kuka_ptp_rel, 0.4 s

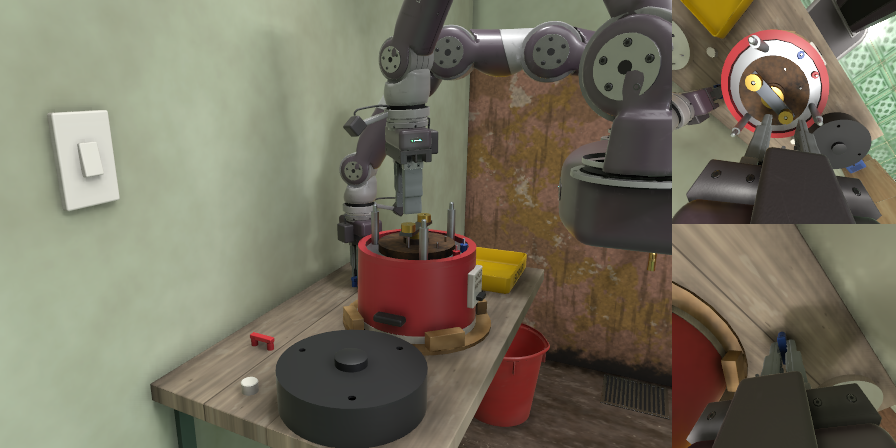R joints -11 77 -2 72 0 33 -49, 545 -93 26, -1 0 -100, 87 -50 -1, 10. L joints -23 16 26 107 7 29 -124, 382 43 221, 0 -6 -100, -63 77 -5, 34. Torso joints 812. Base. Camera 59 804 402, 50 -83 -25, -86 -51 -3

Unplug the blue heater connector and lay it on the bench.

R: PTP_REL {A1 0.03, A2 0.59, A3 -0.06, A4 -0.63, A5 0.02, A6 0.14, A7 -0.04}
R: GRIP(0.0)
L: PTP_REL {A1 -1.39, A2 0.95, A3 -0.40, A4 -1.15, A5 -4.84, A6 1.70, A7 -5.36}
